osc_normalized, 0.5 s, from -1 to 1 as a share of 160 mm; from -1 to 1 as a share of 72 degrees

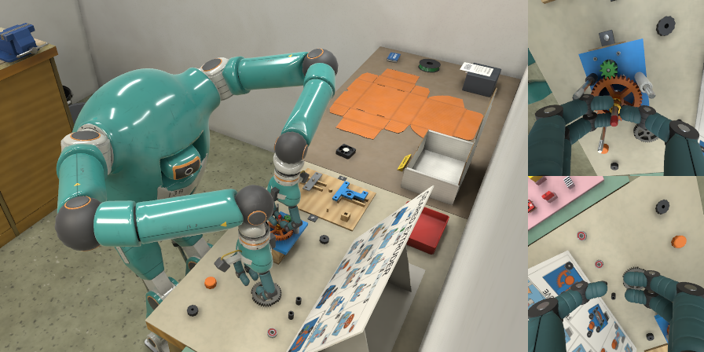R 557 -207 979, 0 0 -100, -95 32 0, 19, tips 0 -19 130, 12 17 130, -12 18 130. L 466 7 937, -5 -8 -100, 99 -16 -4, 5, tips 0 13 129, 12 -11 131, -12 -8 131. Base. Camera 937 -682 1783, -46 62 -64, 80 61 1

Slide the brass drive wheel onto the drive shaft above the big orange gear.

[0.000, 0.000, 0.000, 0.000, 0.000, 0.000, 0.70, 0.000, 0.000, 0.000, 0.000, 0.000, 0.000, 0.000, 0.000, 0.000, 0.002, 0.000, 0.174, 0.000, 0.000, 0.000, 0.70, 0.000, 0.108, 0.031, 0.000, -0.106, 0.026, 0.000, -0.108, 0.027, 0.000, 0.000, 0.000]
